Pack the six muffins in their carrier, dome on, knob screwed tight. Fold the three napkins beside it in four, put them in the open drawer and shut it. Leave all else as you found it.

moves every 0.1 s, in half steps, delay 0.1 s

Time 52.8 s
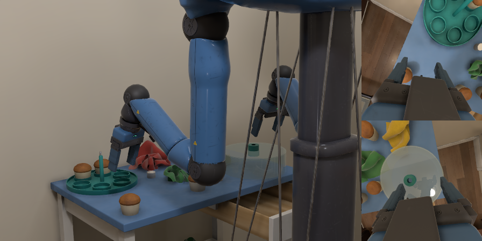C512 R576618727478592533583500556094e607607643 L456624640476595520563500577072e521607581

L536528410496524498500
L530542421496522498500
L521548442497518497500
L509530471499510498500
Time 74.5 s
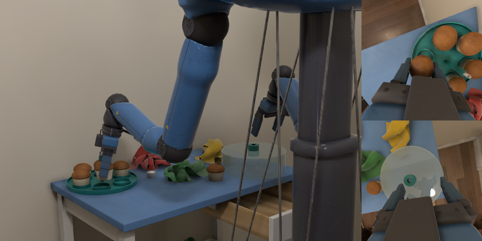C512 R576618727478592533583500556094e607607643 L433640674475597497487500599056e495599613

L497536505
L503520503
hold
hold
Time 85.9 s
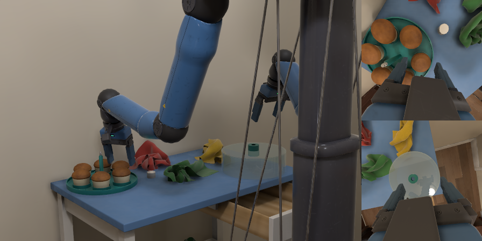C512 R576604727478592533583500556094e607593643 L449632688510597524592500462072e494585613

hold
R510500502 L509474498500500500484
R520500504 L519450494
R529500506 L540440497500498500500
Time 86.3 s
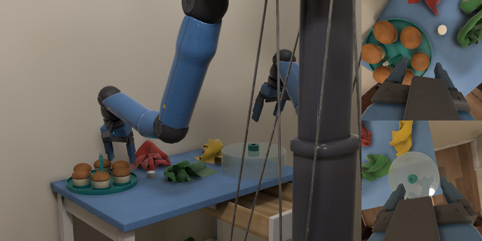C512 R578604727478592533583500556094e607593643 L451627688509596525592501462072e495585612

R535502507 L559444507497494500500
R536502508501500502500 L575460519497490500500
R538502510 L586478529497488500500
R535502509 L590488533497488500500
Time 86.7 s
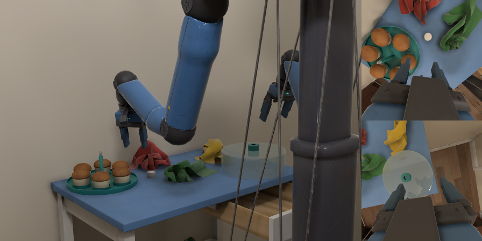C512 R586605729477591533583500556094e607593642 L467618691507597524595501469056e501587612

R535502509 L590490533496488498500
R536502508 L589490532496488498500
R536500508 L590488533497488500500
R535500509503500500500 L591488532497490500500
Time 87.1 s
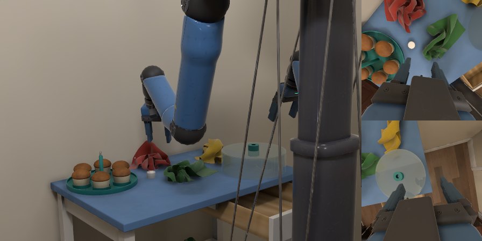C512 R594605731477591533583500556094e607593644 L487616699505598521598500478056e507587615

R535502509 L590490530497490500500
R536502508 L590494527497492500500
R536500508500500500500 L593496528497496500500
R535502509 L593498528497498500500
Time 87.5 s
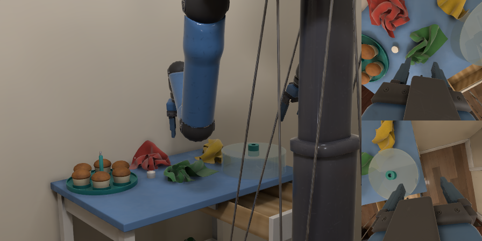C512 R602606733477591534583500557094e607593645 L507614705503598519599500484056e514585620

R535502509 L592498526497496500500
R536502508501500502500 L590498525497496500500
R536502505 L592498526497498500500
R537502503500498500500 L592498526497498500500
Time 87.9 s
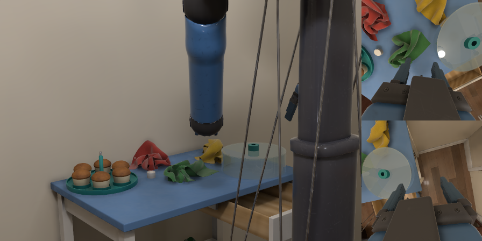C512 R610606735476591535582500557094e608593648 L528614711502599517599500486056e521582626

R537504503500496500500 L593498525497496500500
R535504501500494500500 L593498525497496500500
R537504500500494500500 L592498526497498500500
R537504497500496500500 L592498526497498500500
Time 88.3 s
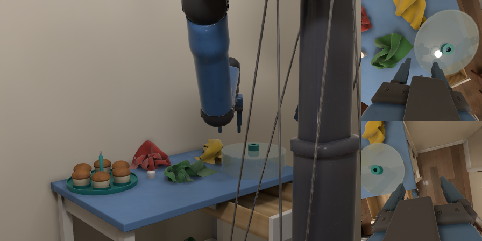C512 R618607735474591534580500560094e609593650 L548614717501599514599500489056e530577634

R536506495500496500500 L589500526497496500500
R531504496500494500500 L572514522
R527504498 L553530518499498498500
R523502499500496497500 L528538510
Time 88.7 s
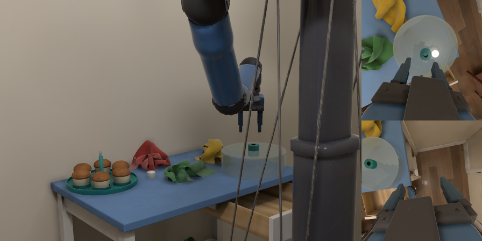C512 R625609735473590533578501563094e611593652 L565618722501599512600500491056e538570640

R514502498 L507534505
R507500499 L498520501
L497506500
hold
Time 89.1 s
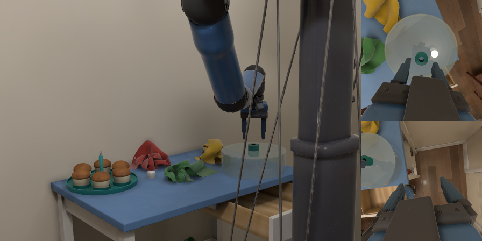C512 R628609735473591533577500564094e611593653 L566622723501599512600500491056e538570641

hold
L501514502
L500530503
L500534503500502500500
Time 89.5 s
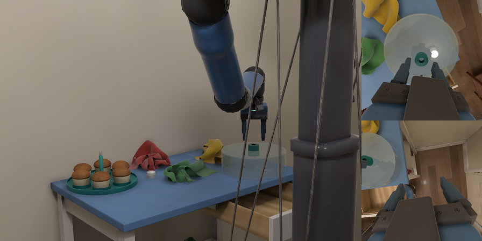C512 R628609735473591533577500564094e611593653 L566626723501599512600500491056e538570641

L500532503
L500528500
L500520500
L500510500
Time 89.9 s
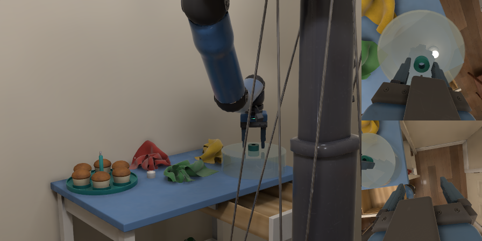C512 R628609735473591533577500564094e611593653 L566632723501599512600500490056e538569641

hold
L500500500
hold
L500500500500500500460
L500498500500500500460
L500498500500500500460
hold
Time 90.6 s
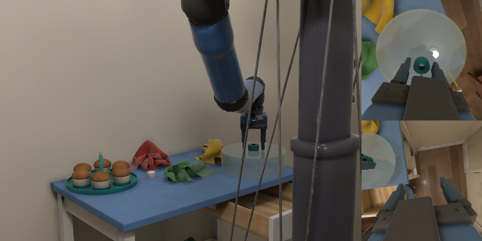C512 R628609735473591533577500564094e611593653 L566632724501599512600500490052e538569641

L500500500500500500460
L500500500500500500461
hold
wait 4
L499478498
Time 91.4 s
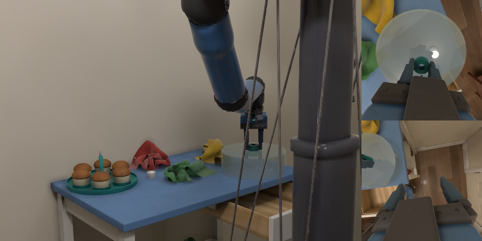C512 R628609735473591533577500564094e611593653 L566632724501599512600500490038e538569641

L497452497
L496430498
L490418498
L470420497500496500500
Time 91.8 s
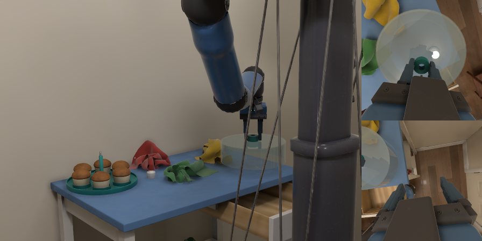C512 R628609735473591532577500564094e611593653 L565621723501599512600500490038e538570641

R500500497 L449434497500494500500
L431456499500492500500
L418472500500490500500
L414480498500488500500
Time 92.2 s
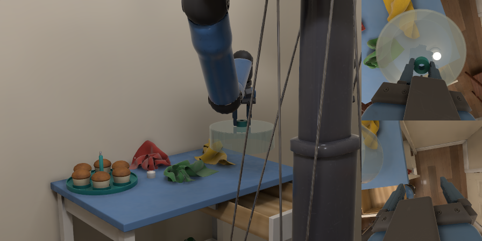C512 R628609735473591533577500564094e611593653 L550608723501599512600500496038e532571641

L414482498500488500500
L415484500500490503500
L415482500500490503500
L415482500500490500500
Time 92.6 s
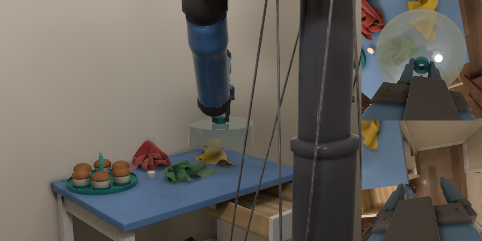C512 R628609734473591533577500564094e611593653 L531605723499599512600500505038e524573641

L416482498500490500500
L415482500500488500500
L414482498500488500500
L415484494500490500500
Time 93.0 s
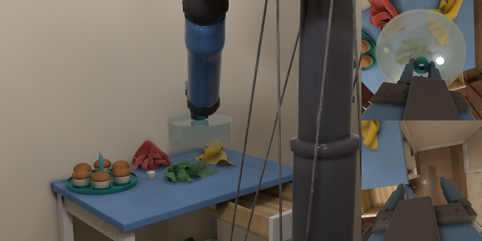C512 R628609735473591533577500564094e611593653 L514602723499599512599500512038e518572641

L416484491501490502500
L416486486501488502500
L416490480500488500500
L417494474500488500500
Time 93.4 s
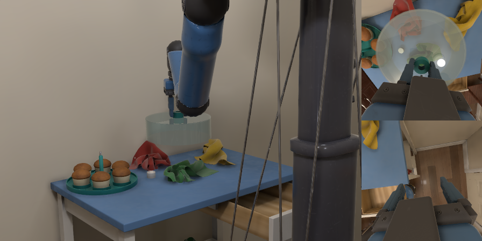C512 R628609735473591533577500564094e611593653 L493599720498599512598500522038e508572640

L418496470500488500500
L420496469500488500500
L420496469498488501500
L420496469498486501500
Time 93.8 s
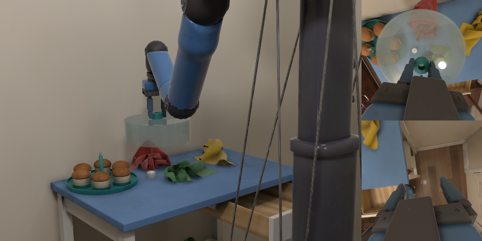C512 R628609734473591533577500564094e611593653 L475599713497599511595500530038e500573637

L420496469500486500500
L419496467501488502500
L419498467501488502500
L421498468500488500500
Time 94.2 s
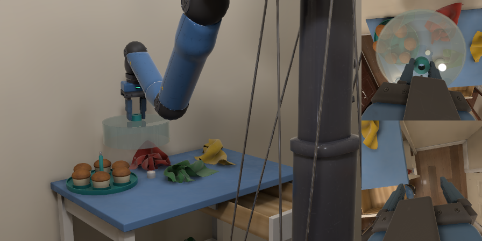C512 R628609735473591533577500564094e611593653 L456599706495599511592500540038e492573634

L420496469500488500500
L420494469500488500500
L421498468498488501500
L429512467
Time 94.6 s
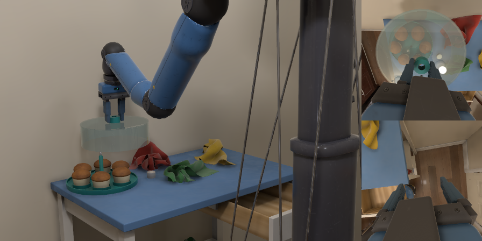C512 R628609735473591533577500564094e611593653 L439599699495599510588500548038e484571632

L440528468501498502500
L466546479
L491556492
L503550500
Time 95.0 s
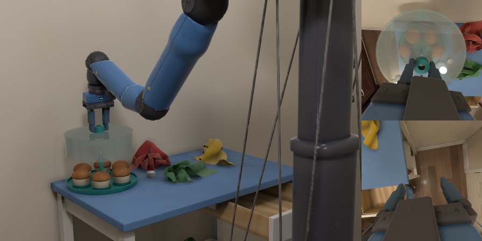C512 R627609734474591533577500564094e611593653 L430609694494599511587500549038e482572628

L504536502
L503518500
hold
hold
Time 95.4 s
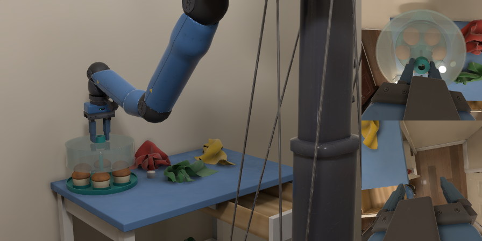C512 R628609735474591533577500564094e611593653 L430614695494599511587500549038e483573628

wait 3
L502496499
hold
L500496500
hold
hold
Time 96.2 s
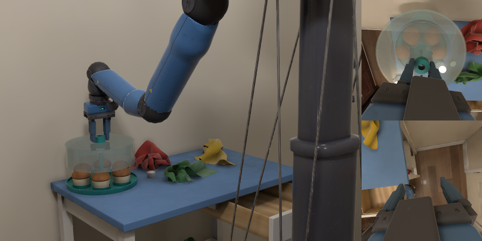C512 R628609734474591533577500564094e611593653 L430614695494599511587500549038e483573628

L502504499
L502510499
L502518499
L502522499
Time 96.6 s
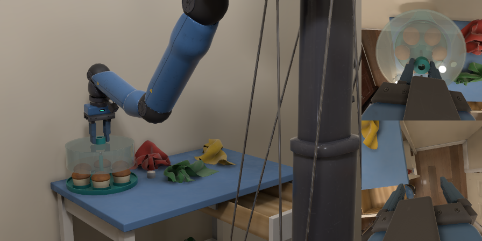C512 R628609734474591533577500564094e611593653 L430616695494599511587500549038e483574627

L502522499
L500522500
L500522500500498500500
L500522500
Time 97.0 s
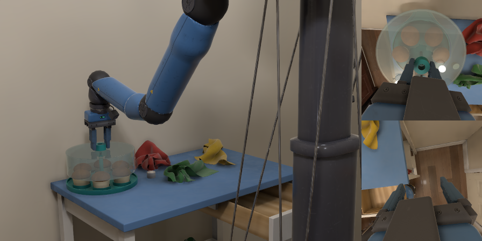C512 R628609734474591533577500564094e611593653 L430622695494599511587500549038e483574627

L502522499500500500500
L502522499
L500520500
L500516500
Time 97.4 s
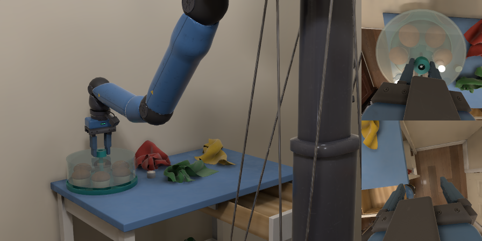C512 R628609734474591533577500564094e611593653 L430628695494599511587500549038e484575626

L502512499
L502508499
L502504499
hold
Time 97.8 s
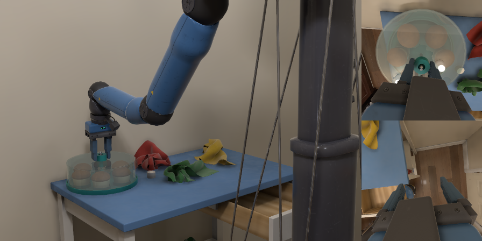C512 R627609735474591533577500564094e611593653 L430630695494599511587500549038e484575626

hold
hold
L500500500
L498504501
hold
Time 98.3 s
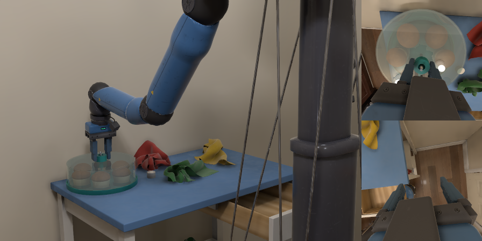C512 R628609734473591533577500564094e611593653 L430631695494599511587500549038e484575626

hold
hold
L497504500500500500517
hold
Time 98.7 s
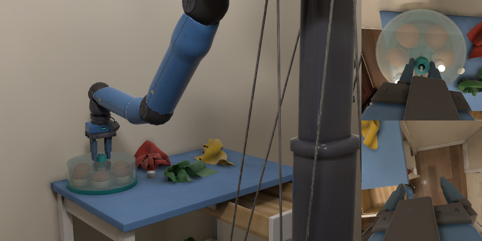C512 R628609734473591533577500564094e611593653 L430631695494599511587500549038e484575626

hold
hold
hold
hold
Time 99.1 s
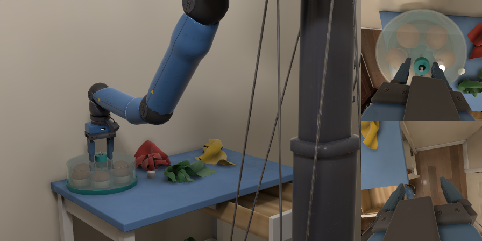C512 R627609734474591533577500564094e611593653 L430631695494599511587500549055e484575626

hold
hold
L503476497499496498494
L505452496497492497500
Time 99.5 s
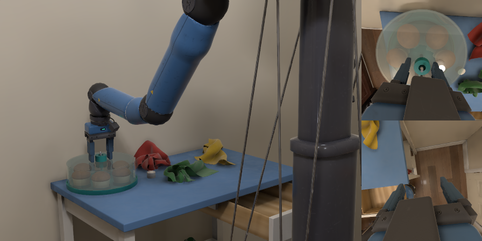C512 R628609734473591533577500564094e611593653 L430629694495599510586500550055e484575626

L511438501496486498500
L521438503495480497500
L532460506497474497500
L538486510497468497500
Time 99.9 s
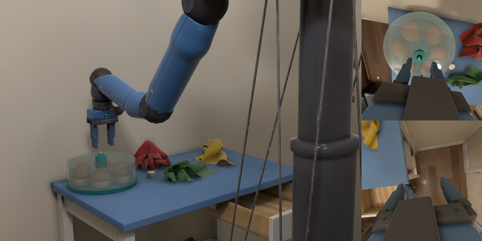C512 R628609734474591533577500564094e611593653 L435617695495600507578500563049e485574628

L543500513497466497500
L544502514499468496500
L547506515499468496500
L546506516497468497500
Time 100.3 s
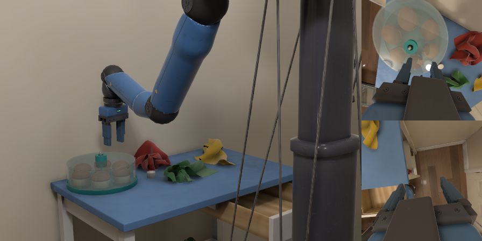C512 R628609734474591533577500564094e611593653 L445618698496600504559499581049e489575630

L547506515497468497500
L547506515500468497500
L547506515500468497500
L549504516499468496500
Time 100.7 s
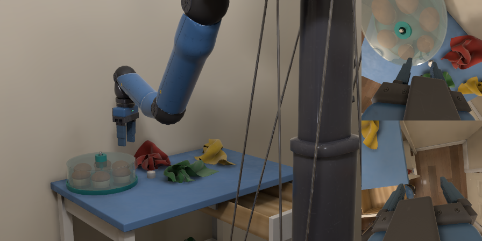C512 R628609734474591533577500564094e611593653 L455619702497600503538499593049e493576631

L547504515497468497500
L546506516497466497500
L543514516500466497500
L540522516500468497500
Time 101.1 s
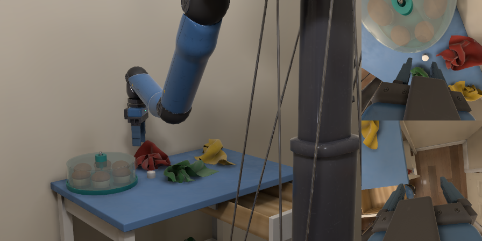C512 R628609734474591533577500564094e611593653 L464621705499600501516500599049e496576632

L539546514499468498500
L533568514500470500500
L522576507502480499500
L511570504502490499500
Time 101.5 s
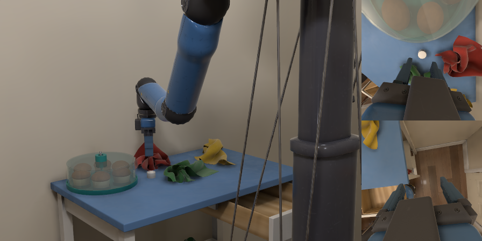C512 R628609734473591533577500564094e611593653 L472635708500600500491500600049e500576633

L504556502500496500500
L501538502
L500518500
hold
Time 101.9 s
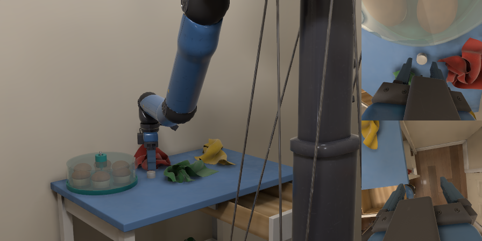C512 R628609734474591533577500564094e611593653 L473644708500600500489500599049e500576634

L500500500
hold
L500502500
L497518500
L497534500
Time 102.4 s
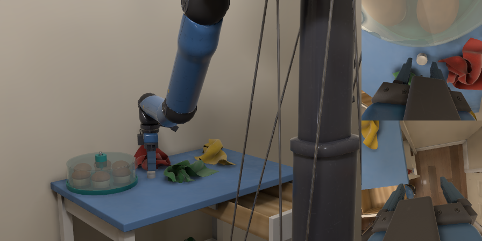C512 R628609734473591533577500564094e611593653 L473645708500600500490500599049e500576634

L497534500
L498526501
L500514500
hold
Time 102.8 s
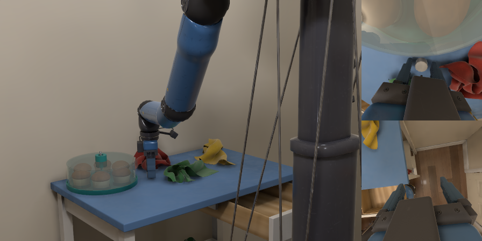C512 R628609734474591533577500564094e611593653 L472652708500600500490500599049e499574635

hold
hold
L500498500500498500460
L500498500500498500460
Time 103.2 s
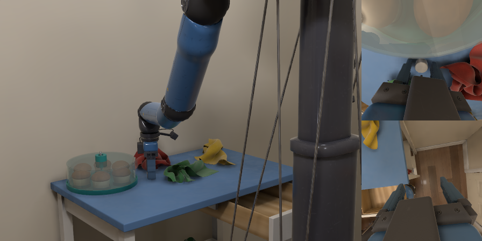C512 R628609734473591533577500564094e611593653 L472652708500600500489500599049e499574635

L500500500500500500460
hold
L500498500500500500460
L500498500500500500469
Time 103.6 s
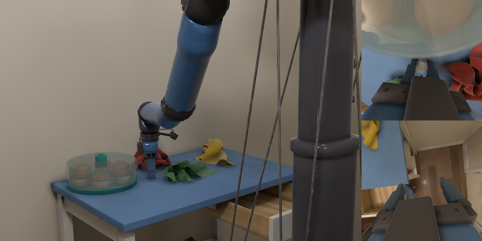C512 R628609734473591533577500564094e611593653 L472652708500600500489500599031e499574635

hold
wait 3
R476500494501498502460 L500480500500494500500
R450502485503494503460 L500460500500486500500
R428504478503492503460 L499444498500480500500
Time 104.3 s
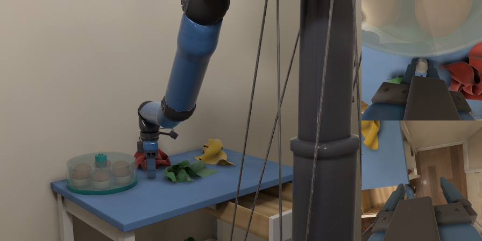C512 R624609734472590533576500565094e609593650 L472648709500600500486500599030e499575634

R413504473503490503500 L499434498500474500500
R407504472503490503461 L499428498500472500500
R406506471502490506500 L496430498500474500500
R407506472502490506500 L490442495499474498500
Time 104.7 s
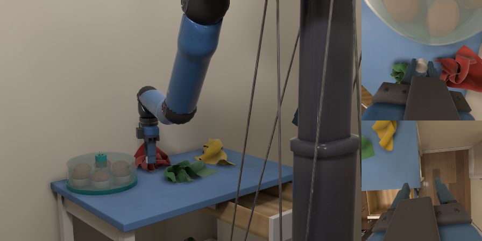C512 R605610728469589532571500570054e606593638 L472634708500600501467499594030e500576633

R407506472504490505500 L485454495499474498500
R407506472504490505500 L480464496500474500500
R407506472504490505500 L478472493500474500500
R405506474504490505500 L475478490500474500500
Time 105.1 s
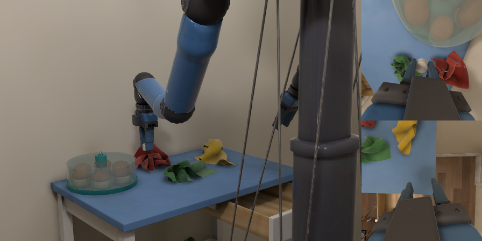C512 R584612722464587532566500575050e608592629 L468624707500600500449500586030e498575633

R405504474504490505500 L474480491500472500500
R407504472502490506500 L472482492500472500500
R405506474502490506500 L471484491500474500500
R405506476502488506500 L470486489500474500500
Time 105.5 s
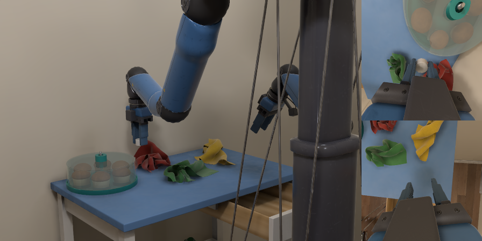C512 R563613715459586531560500580050e614591628 L462620705500600500432500573030e495574633

R404506478502488506500 L470488489500474500500
R402506479504488507500 L470490489500474500500
R402506479504486507500 L467492489498474501500
R402506479502486509500 L467496489498474501500
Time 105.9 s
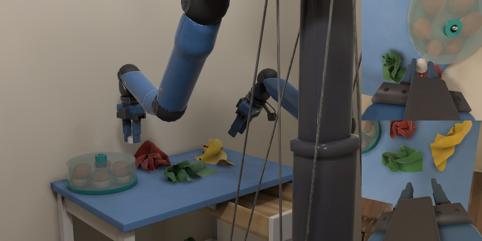C512 R542615710452583529553501585050e615592634 L455617703500600500418500558030e491573633

R404506481502486509500 L468500488500474500500
R404506481504486507500 L465500488500474500500
R404506481502486506500 L467498489500474500500
R402506482501486507500 L467498489501472502500
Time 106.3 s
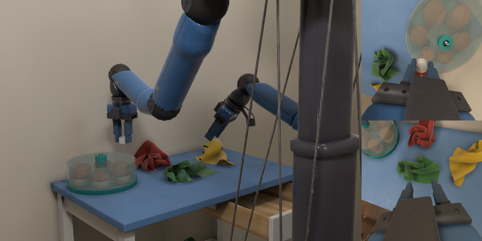C512 R521616706445580526543501590050e610593642 L448617700500600500408500540030e488572633

R402506482502488509500 L467500489501474502500
R402506479504488507500 L465500488500474500500
R402506479502486506500 L465498488500474500500
R404506481501486507500 L468498488500474500500
